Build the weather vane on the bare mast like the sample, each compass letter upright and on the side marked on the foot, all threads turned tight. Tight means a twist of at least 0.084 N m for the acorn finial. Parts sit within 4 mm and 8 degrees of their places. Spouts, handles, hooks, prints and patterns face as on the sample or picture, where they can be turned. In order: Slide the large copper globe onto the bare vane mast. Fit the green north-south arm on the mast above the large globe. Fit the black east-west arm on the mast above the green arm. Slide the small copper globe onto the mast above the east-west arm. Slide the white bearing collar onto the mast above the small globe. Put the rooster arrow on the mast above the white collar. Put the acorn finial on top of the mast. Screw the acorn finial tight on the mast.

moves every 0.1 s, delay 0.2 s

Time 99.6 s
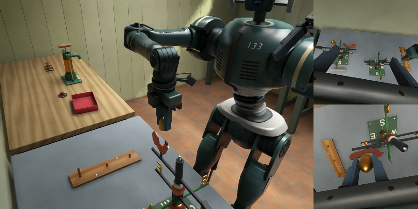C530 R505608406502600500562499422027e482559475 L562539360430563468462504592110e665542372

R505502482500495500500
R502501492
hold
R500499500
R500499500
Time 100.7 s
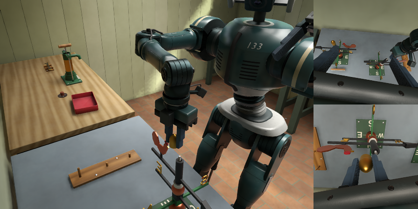C530 R511610391501600500572499431027e492560462 L562539360430563468462504592110e665542371

R503516497
R500515499499500499500
R500512500
hold
hold
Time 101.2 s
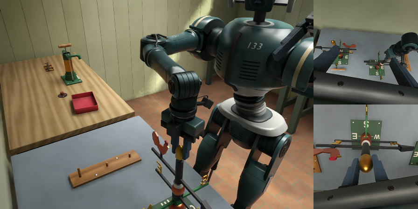C530 R514617388502600500572498431027e493563460 L562539360430563468462504592110e665542371

hold
hold
R500500500
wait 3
R500501499500522500507
R501502499500543500500
R500502499500553500500
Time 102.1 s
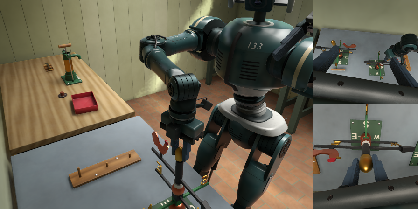C530 R514617388502600500570498429027e493563460 L562539360430563468462504592110e665542371

R500502500501554500500
R500502500500554500500
R500502500500554499500
R500502500501554499500
R500502500501554499500
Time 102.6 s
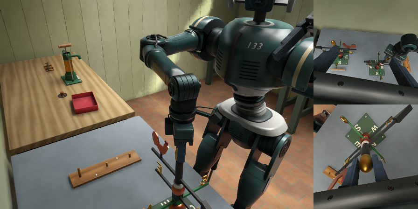C530 R514617388502600499482500402028e493563460 L562539360430563468462504592110e665542371

R500502501501554500500
R500502501501554499500
R501502501501554499500
R501502501501554499500
R501502501501554499500
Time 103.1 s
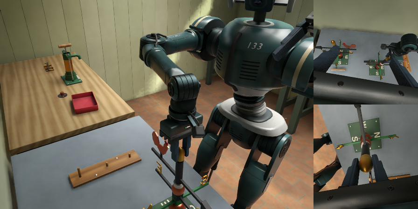C530 R514617387502600498408501461028e493562461 L562539360430563468462504592110e665542371

R501502501501554499500
R501502501501554498500
R502502501500554498500
R502502501500554499500
R502502501500554499500
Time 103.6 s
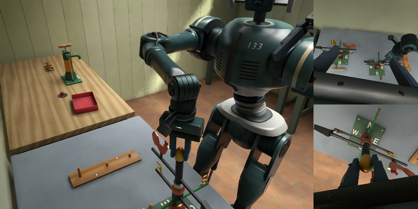C530 R513617387501600499417502555028e493560461 L562539360430563468462504592110e665542371

R502502501500554498500
R502502501500554498500
R502502500500553499500
R502502500500550500500
R502502500500533500500
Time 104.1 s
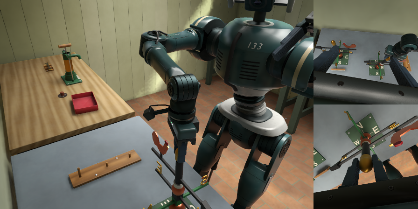C530 R513617388501600499500501600028e494559460 L561539360430563468462504592110e665542371

hold
hold
hold
R500500500500500500500
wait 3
R501501499500477500510
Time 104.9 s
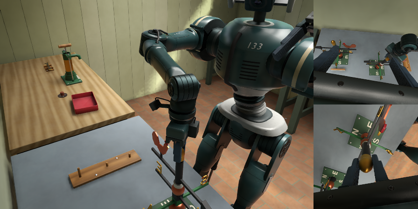C530 R513617388501600499538500593028e494558461 L562539360430563468462504592110e665542371

R502502499500453500500
R502502500500444500500
R501501500499443500500
R500500500499444500500
R500500500500443500500
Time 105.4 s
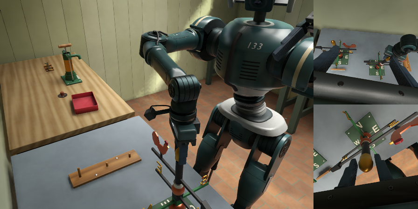C530 R514618388502600499465502594038e493560461 L562539360430563468462504592110e665542371

R500500500500443500500
R500500500500443500500
R500500500500443500500
R500500500500444500500
R500500500499443500500
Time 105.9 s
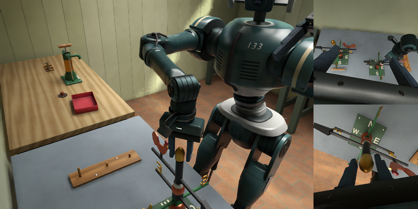C530 R514618388502600499402502518038e493562460 L562539360430563468462504592110e665542371

R500500500499443500500
R500500500500443500500
R500500500500443500500
R500501500500443500500
R500501501499444500500
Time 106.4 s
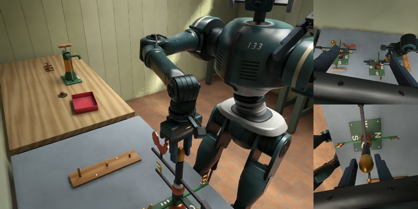C530 R514618388503600500435501424038e493563460 L562539360430563468462504592110e665542371

R500500500499443500500
R500500500500443500500
R500500500500443501500
R500500500500443500500
R500499500500443500500
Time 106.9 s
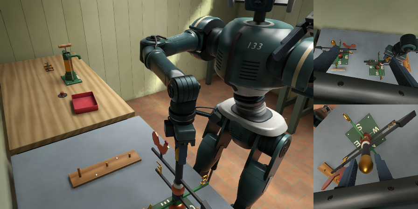C530 R514618388502600500533499405038e493564460 L562539360430563468462504592110e665542371

R500500500500448500500
R500500500499467500500
R500500500500487500500
hold
R500500500500500500488
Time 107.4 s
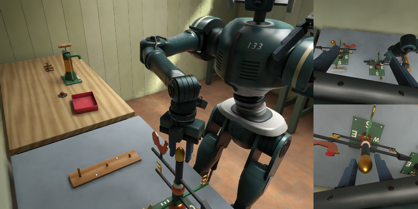C530 R514618388502600500587498450038e493564460 L562539360430563468462504592110e665542371

hold
hold
hold
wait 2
R501500499500523500500
R501500499500546500500
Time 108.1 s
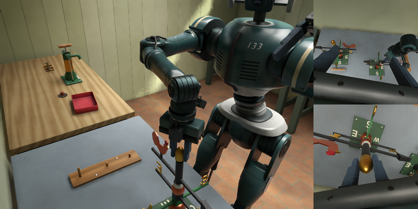C530 R514618388502600500587499450028e493564460 L561539360430563468462504592110e665542371

R501500499500556500500
R501500500500557500500
R501500500500557500500
R501500500500557499500
R501500500500557499500
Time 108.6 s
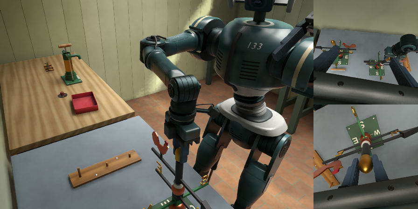C530 R514618388502600500520499402028e493564460 L561539360430563468462504592110e665542371

R501500500501557500500
R501500500501557500500
R501500500500557499500
R501500501500557499500
R501500501501557499500
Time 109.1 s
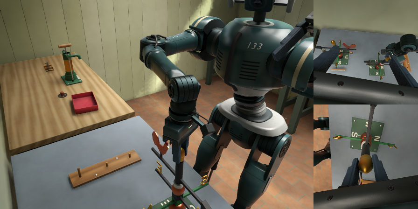C530 R514618388502600499426501433028e493563460 L561539360430563468462504592110e665542371

R501500501501557499500
R501500501501557499500
R501500501501557499500
R501500501500557499500
R502500501500557499500
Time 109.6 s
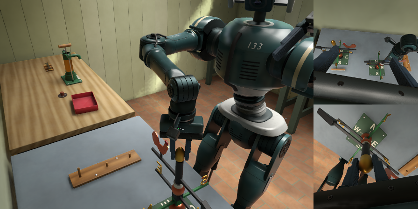C530 R514618387502600499405502531028e493562460 L561539360430563468462504592110e665542371

R502500501500557499500
R502500501500557499500
R502500501500557499500
R502500500500556499500
R502500500500553499500
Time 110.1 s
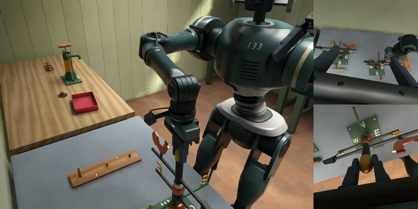C530 R513618388501600499479501598028e493560461 L561539360430563468462504592110e665542371

R502500500500534499500
R502500500500513499500
hold
hold
R500500500500500500500
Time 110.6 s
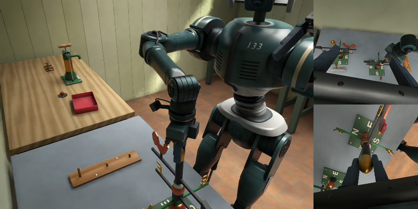C530 R513618388501600499539500592028e493560461 L561539360430563468462504592110e665542371

hold
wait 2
R501500500500476500510
R502500500500453500500
R502500500500444500500
R500501500500443500500
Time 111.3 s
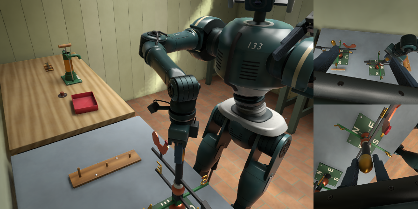C530 R514618388502600499507501600038e493560461 L562539360430563468462504592110e665542371

R500501500500442500500
R500500500500443500500
R500500500499443500500
R500500500499443500500
R500500500500444500500
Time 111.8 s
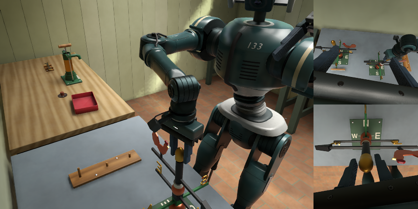C530 R514618388502600499417502556038e493562461 L562539360430563468462504592110e665542371

R500500500500443500500
R500500500499443500500
R500500500499443500500
R500500500500443500500
R500500500500443500500
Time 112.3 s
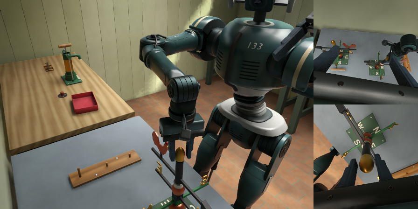C530 R514618388503600499410502457038e493563461 L562539360430563468462504592110e665542371

R500500500499443500500
R500500500499443500500
R500500500500444501500
R500500500500443501500
R500500500500443500500
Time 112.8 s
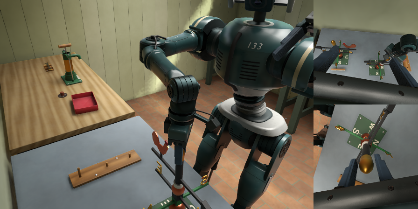C530 R514618388502600500491500400038e493564460 L562539360430563468462504592110e665542371

R500500500500443500500
R500500500500443500500
R500500500500447500500
R500500500500467500500
R500500500500487500500
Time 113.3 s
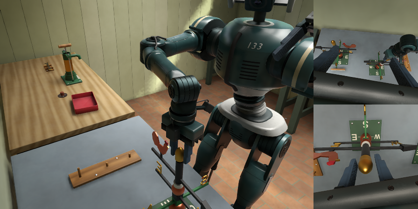C530 R514618388502600500581499441038e493564460 L562539360430563468462504592110e665542371

hold
R500500500500500500488
hold
hold
R501500499
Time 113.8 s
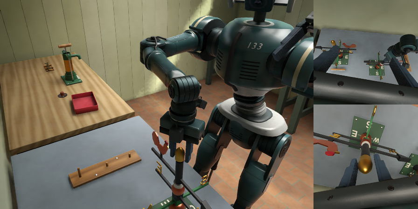C530 R514618388501600500587499450028e493565460 L562539360430563468462504592110e665542371

hold
R501500499499500500497
hold
hold
R501500499500523499500
R501500499500546499500
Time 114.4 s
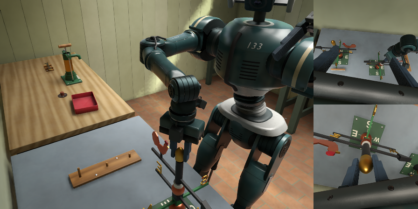C530 R514618388501600500587499450028e493564460 L562539360430563468462504592110e665542371

R501500499500557500500
R501500499500557500500
R501500500500557500500
R500500500500557499500
R500500500500557499500
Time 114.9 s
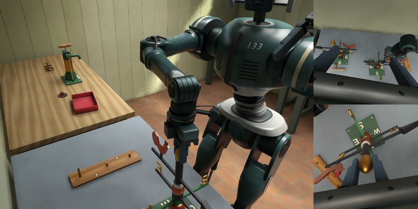C530 R514618388502600500510500401028e493564460 L562539360430563468462504592110e665542371

R500500500500557500500
R500500500501557500500
R500500501501557500500
R501500501500558500500
R501500501500558499500
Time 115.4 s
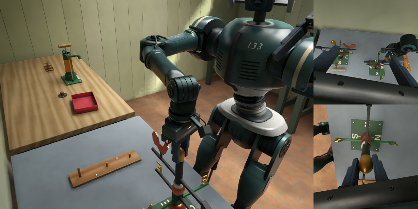C530 R514618387502600499420501441028e493563460 L562539360430563468462504592110e665542371

R501500501501557499500
R501500501501557500500
R501500501501557499500
R501500501500557499500
R502500501500557500500
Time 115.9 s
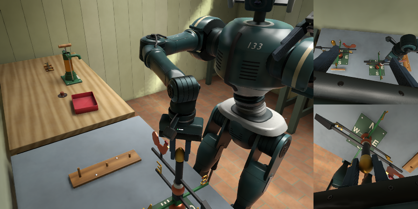C530 R513618387502600499409502540028e493562461 L561539360430563468462504592110e665542371

R502500501501556499500
R502500501501557499500
R502500501500557500500
R502500500500557500500
R502500500500553499500
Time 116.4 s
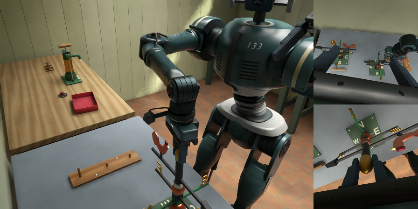C530 R513618388501600499489501599028e493561461 L561539360430563468462504592110e665542371

R502500500500534499500
hold
hold
hold
R502500500500476500510
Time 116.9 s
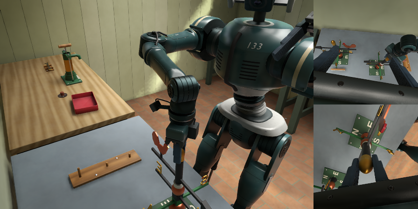C530 R513619388501600499539501592028e493560461 L561539360430563468462504592110e665542371

R502500500500453500500
R501500500500443500500
R500500500500444500500
R500500500500443500500
R500500500500443500500
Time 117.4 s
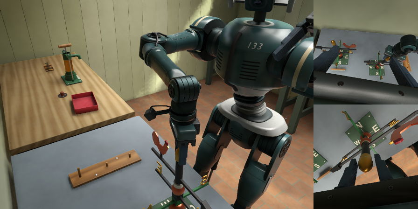C530 R514618388502600499466502594038e493561461 L562539360430563468462504592110e665542371

R500500500500443500500
R500500500499443500500
R500500500499443500500
R500500500500443500500
R500501500500443500500
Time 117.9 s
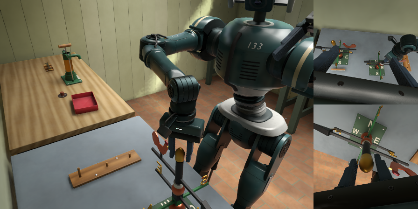C530 R514618388503600499402503518038e493563461 L562539360430563468462504592110e665542371

R500501500499443500500
R500500500499443500500
R500499500500443501500
R500500500500444501500
R500500500500443500500
